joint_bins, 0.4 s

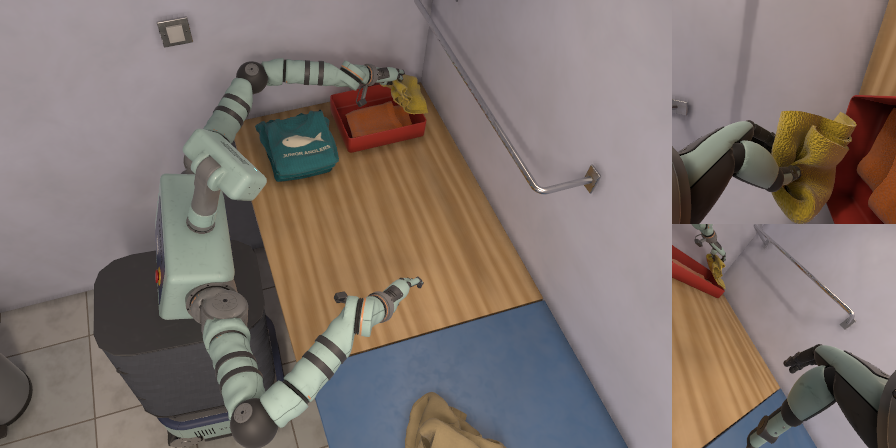R joints 96 110 -58 120 117 -48 25, 534 -282 1043, 30 17 -94, 82 46 34, 81, tips 12 -10 103, 18 89 104, 3 89 106. L joints 108 84 -94 74 60 -40 43, 743 507 972, 39 49 -78, -92 13 -38, 9, tips 15 -31 104, 18 -52 104, 3 -53 105. Torso joints 118. Base. Camera 249 -884 2265, 12 56 -82, 98 -22 0

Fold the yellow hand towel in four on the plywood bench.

128 128 128 128 128 128 128 255 128 128 128 128 128 128 128 128 128 128 136 126 140 144 120 122 0 128 128 128 128 128 128 128 128 128 128 128 128 128
